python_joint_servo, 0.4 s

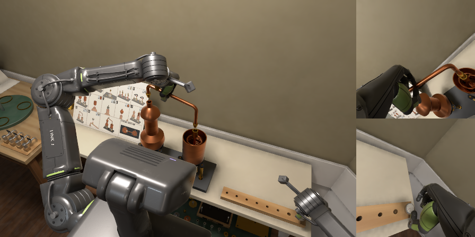R joints 113 81 -125 120 -131 70 -96, 438 -419 63, 0 0 -100, 82 -57 0, 15, tips 17 26 106, 17 69 108, 6 43 74, -10 40 66, -22 39 59. L joints 136 33 -98 99 88 -91 57, 484 144 390, 9 21 -97, -100 2 -9, 0, tips 18 -36 106, 19 -57 107, 6 -45 62, -10 -43 56, -22 -42 51. Torso joints 409. Base. Camera -141 -159 909, 69 29 -67, 39 -92 1
right.servo_j([1.971, 1.414, -2.181, 2.089, -2.285, 1.222, -1.681])
right.gripper.move(0.015)
right.move_thumb(0.017, 0.026, 0.106)
right.move_index(0.017, 0.069, 0.108)
right.move_middle(0.006, 0.043, 0.074)
right.move_ring(-0.010, 0.040, 0.066)
right.move_little(-0.022, 0.039, 0.059)
left.servo_j([2.377, 0.581, -1.719, 1.727, 1.530, -1.591, 0.996])
left.gripper.move(0.000)
left.move_thumb(0.018, -0.036, 0.106)
left.move_index(0.019, -0.057, 0.107)
left.move_middle(0.006, -0.045, 0.062)
left.move_ring(-0.010, -0.043, 0.056)
left.move_little(-0.022, -0.042, 0.051)
torso.move(0.409)
base.move(0.000, 0.000, 0.000)

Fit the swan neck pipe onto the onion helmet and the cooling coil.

right.gripper.move(0.087)
right.move_thumb(0.018, -0.010, 0.124)
right.move_index(0.022, 0.105, 0.125)
right.move_middle(0.005, 0.096, 0.125)
right.move_little(-0.021, 0.039, 0.059)
left.move_thumb(0.019, -0.045, 0.101)
left.move_index(0.020, -0.048, 0.102)
left.move_middle(0.006, -0.046, 0.062)
left.move_ring(-0.011, -0.042, 0.057)
